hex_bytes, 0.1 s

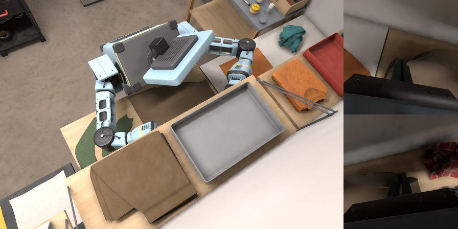R 179 1112 171, 33 78 -53, -85 0 -53, 8. L 477 1135 391, 33 77 -54, -85 -1 -53, 3. Base. Camera 1988, 10 93 35, 99 -10 0

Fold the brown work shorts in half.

7F08007F3800800800F667F88097F97FE813802FC8800800800
